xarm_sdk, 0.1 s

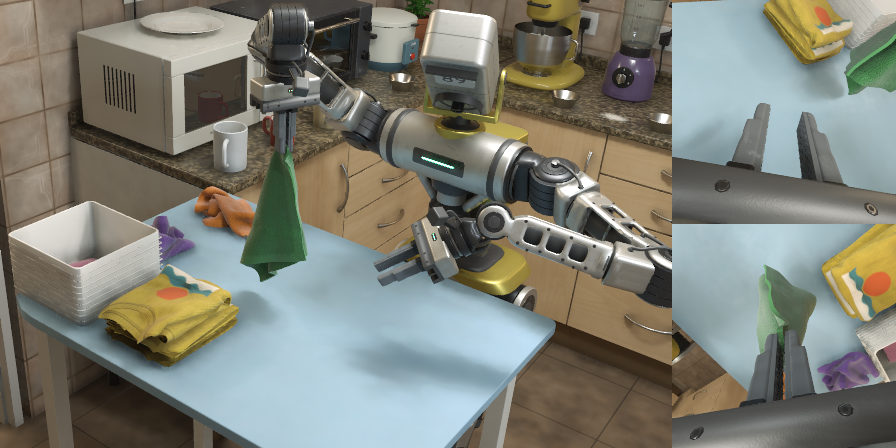R 443 -122 342, -1 1 -100, 94 -33 -1, 4. L 413 88 158, 53 -67 -53, -67 -70 22, 26. Base. Camera 1507 774 906, -72 -52 -46, -61 79 6
right.set_servo_cartesian([442.9, -122.2, 341.5, -179.6, -0.2, 70.5])
right.set_gripper_position(33)
left.set_servo_cartesian([412.6, 87.8, 158.4, 157.0, -55.1, -24.5])
left.set_gripper_position(199)
base.move(0.0, 0.0, 0.0)

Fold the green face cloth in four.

right.set_servo_cartesian([444.1, -117.5, 343.4, -179.8, -0.1, 79.9])
right.set_gripper_position(0)
left.set_servo_cartesian([410.2, 84.8, 156.7, 157.1, -57.7, -26.6])
base.move(-0.1, 0.1, 0.0)
